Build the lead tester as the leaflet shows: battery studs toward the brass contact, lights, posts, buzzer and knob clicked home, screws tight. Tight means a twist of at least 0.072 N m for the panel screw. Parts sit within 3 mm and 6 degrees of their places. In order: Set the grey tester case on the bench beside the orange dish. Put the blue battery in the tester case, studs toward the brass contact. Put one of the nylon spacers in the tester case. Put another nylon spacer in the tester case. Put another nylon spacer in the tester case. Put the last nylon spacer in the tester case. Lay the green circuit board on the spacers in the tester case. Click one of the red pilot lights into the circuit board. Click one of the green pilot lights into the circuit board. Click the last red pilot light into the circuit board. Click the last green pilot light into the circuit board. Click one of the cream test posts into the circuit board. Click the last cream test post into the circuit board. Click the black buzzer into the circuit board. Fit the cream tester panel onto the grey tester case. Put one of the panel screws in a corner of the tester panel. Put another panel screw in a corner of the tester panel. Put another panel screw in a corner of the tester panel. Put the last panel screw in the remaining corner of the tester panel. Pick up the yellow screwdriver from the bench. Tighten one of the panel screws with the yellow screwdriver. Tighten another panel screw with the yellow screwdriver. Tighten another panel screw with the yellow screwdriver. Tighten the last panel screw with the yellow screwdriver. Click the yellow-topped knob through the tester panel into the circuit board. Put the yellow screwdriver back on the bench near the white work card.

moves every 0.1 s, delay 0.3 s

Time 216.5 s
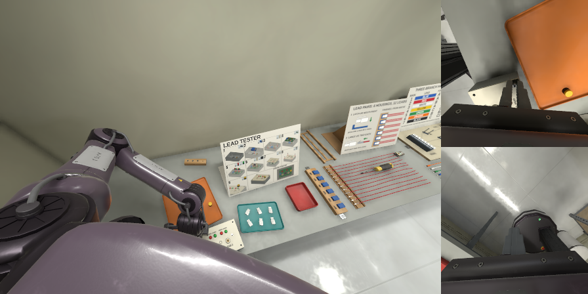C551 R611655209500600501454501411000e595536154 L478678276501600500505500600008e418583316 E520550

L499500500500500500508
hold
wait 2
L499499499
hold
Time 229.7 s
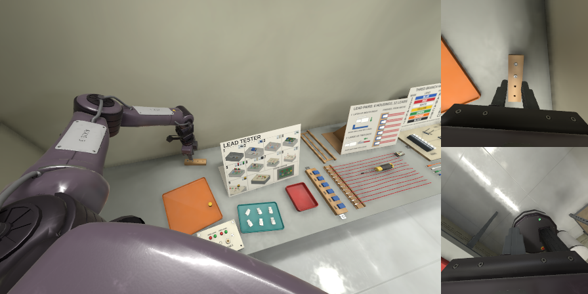C551 R611654209500600501454501411000e595536154 L459674373500600500506500600026e422562323 E520550

hold
L500504499
L500509499
L499515499
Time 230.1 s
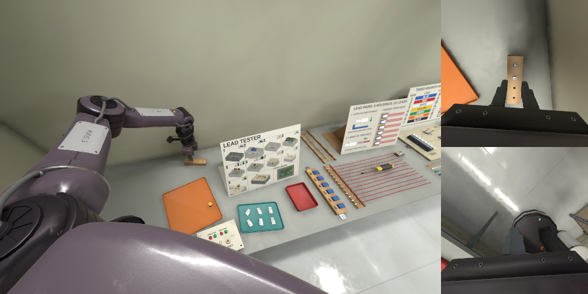C551 R611654209500600501454501411000e595536154 L458676373500600500506500600026e423563324 E520550

L499518500
L499516499
L500510499
L499504499
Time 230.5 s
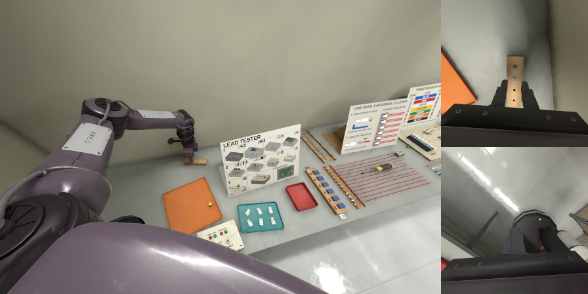C551 R611654209500600501454501411000e595536154 L458680373500600500506500600026e424565324 E520550

hold
hold
L500500499500500500474
hold
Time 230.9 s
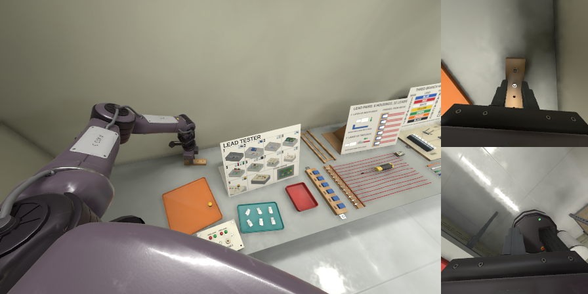C551 R611654209500600501454501411000e595536154 L458685373500600500506500600026e427568324 E520550

hold
hold
hold
hold
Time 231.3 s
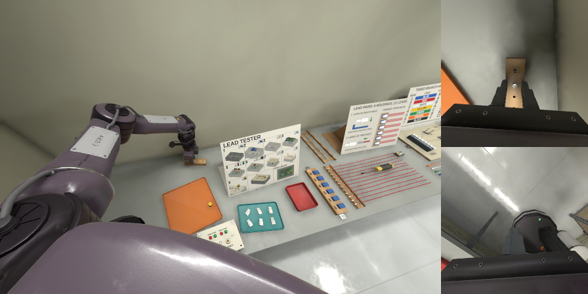C551 R611654209500600501454501411000e595536154 L458685373500600500506500600021e427569324 E520550

L499499500
hold
hold
hold
L499494499
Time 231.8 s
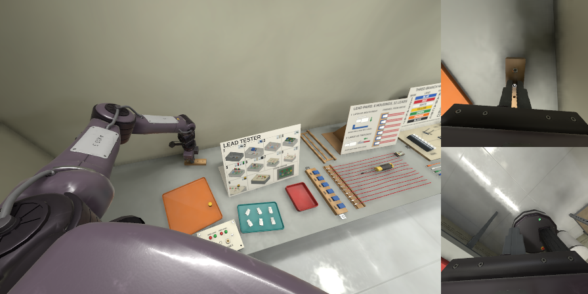C551 R611654209500600501454501411000e595536154 L458685373500600500506500600008e427569324 E520550

L499488499
L500478499
L501470497
L507469486
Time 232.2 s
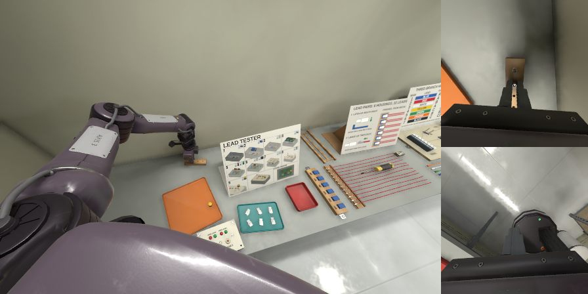C551 R611654209500600501454501411000e595536154 L458683373500600500506500600008e426568324 E520550

L514475472e485482495
L521485462
L525495455
L526500453
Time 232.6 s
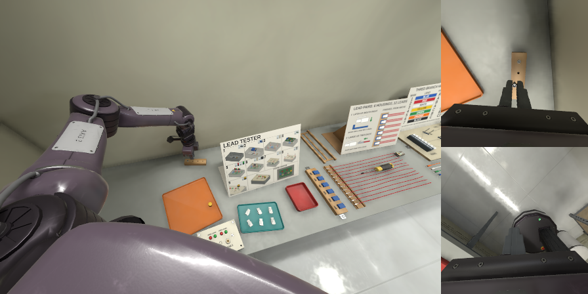C551 R611654209500600501454501411000e595536154 L461671369500600500506500600008e420562323 E520550

L526500454
L526500454
L527500453e509503504
L526500453e513505505
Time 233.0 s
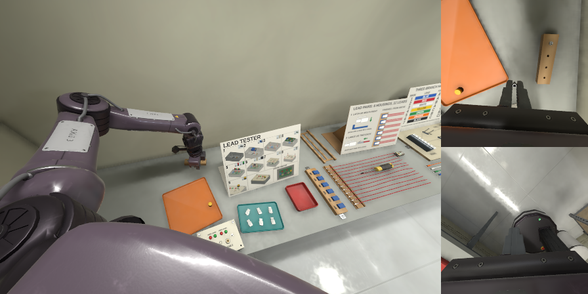C551 R611655209500600501454501411000e595536154 L472669350500600500506500600008e416559321 E520550

L526499454e516506506
L526499454e521507507
L526500453e525510507
L526500453e528510507
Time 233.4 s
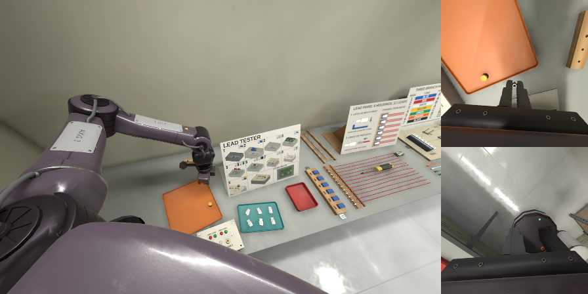C551 R611655209500600501454501411000e595536154 L484669329500600500506500600008e420561323 E520550

L526500454
L526500453
L526499453
L526499454500501499500
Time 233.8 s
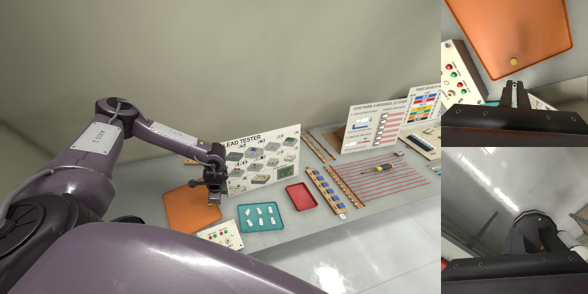C551 R611655209500600501454501411000e595536154 L496669309500600500506500600008e431565326 E520550

L526499454e545513496
L525499454e554506492
L524500456e554502490
L521502463e544505487
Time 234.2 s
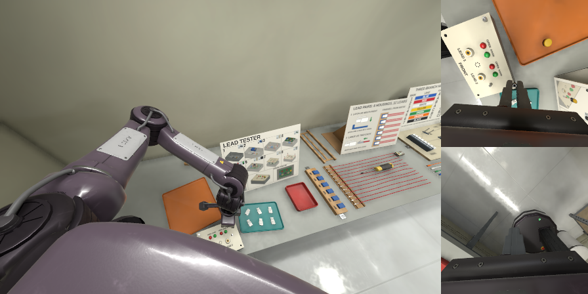C551 R611655209500600501454501411000e594536154 L508669288500600500507500600008e448572326 E520550

L516504470e535503488
L508507482e524497492
L502508494e512497496
L499505499e504499498
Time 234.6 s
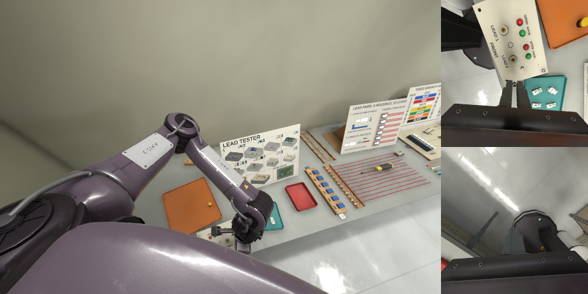C551 R611655209500600501454501411000e594536154 L518670270500600500507500600008e470575322 E520550

hold
hold
hold
L500501499
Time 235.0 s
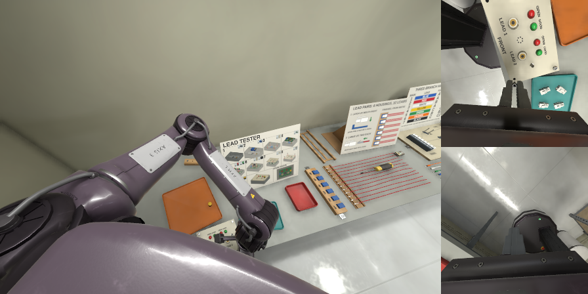C551 R611655209500600501454501411000e594537154 L520673267500600500507500600008e477574320 E520550

L500503499
L499504499500500501500
L499505499
L499505499
L499505499
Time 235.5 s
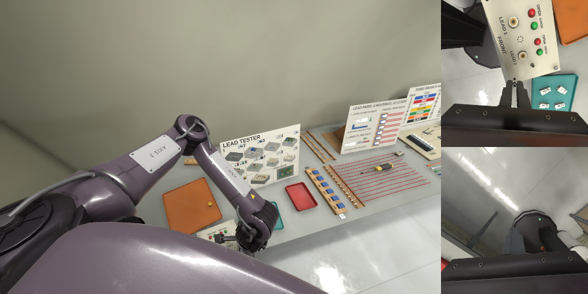C551 R611655209500600501454501411000e594536154 L520674267500600500507500600008e477575319 E520550

L498505499
L498505500
L499505500
L499505500
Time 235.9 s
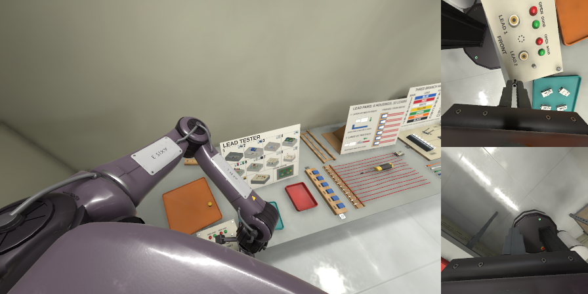C551 R611655209500600501454501411000e594536154 L520676267499600500507500600008e478576319 E520550

L499500500
hold
hold
hold
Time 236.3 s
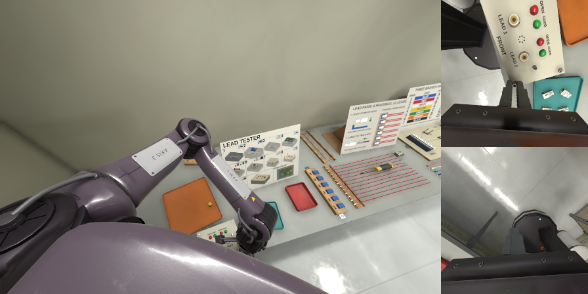C551 R611655209500600501454501411000e595537155 L520677267499600500507500600008e478577319 E520550

hold
hold
hold
hold
hold
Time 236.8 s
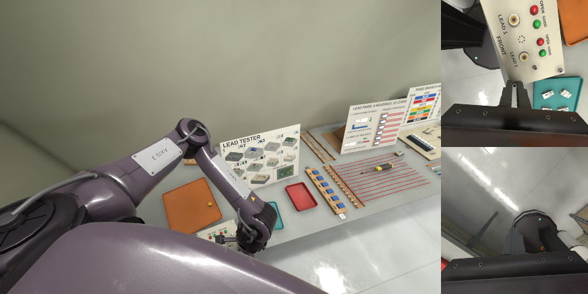C551 R611655209500600501454501411000e594537154 L520677267499600500507500600008e477577319 E520550

hold
L499500499
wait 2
L500500499
hold
L500501500
hold
L499501501
hold
L498501501
L498502500
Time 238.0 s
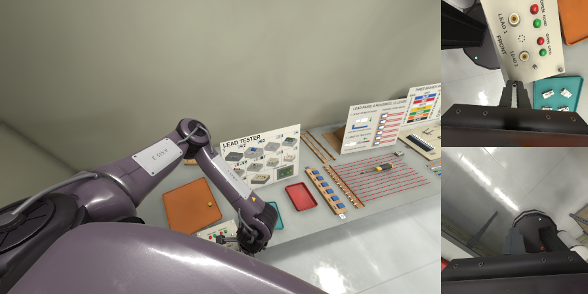C551 R611655209500600501454501411000e595536155 L520677267499600500507500600008e478577319 E520550

L498503500
L498504500
L498505500
L498506500
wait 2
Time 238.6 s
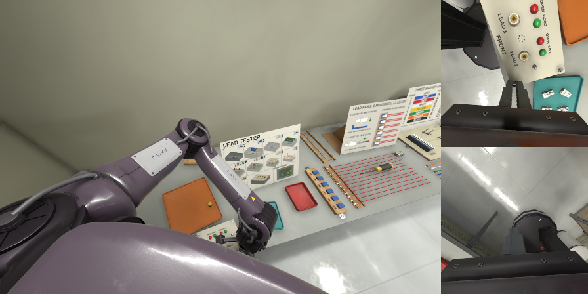C551 R611655209500600501454501411000e595537155 L520677267500600500507500600008e477577319 E520550

hold
hold
L498504499
L498503500
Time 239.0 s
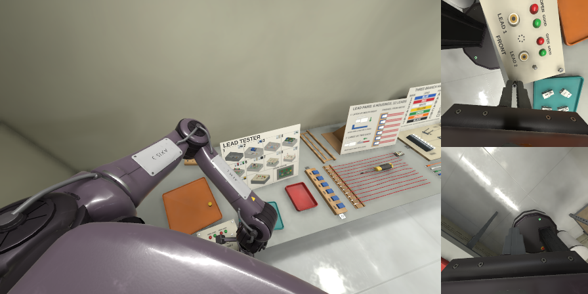C551 R611655209500600501454501411000e595537155 L520677267499600500507500600008e478577319 E520550

L499502500
L499501500
L499501499
hold
L498502498
hold
L497502499
L497501499
L497501500
L497502501
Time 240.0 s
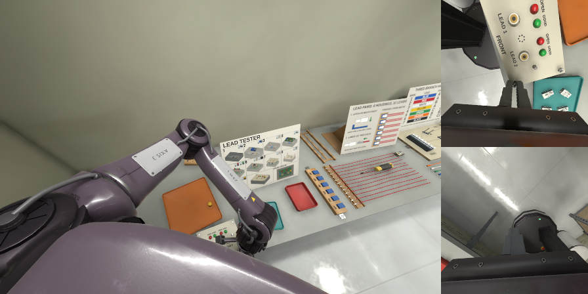C551 R611655209500600501454501411000e594536154 L520677267500600500507500600008e478577318 E520550

L498502501
L499502502
L500502503
hold
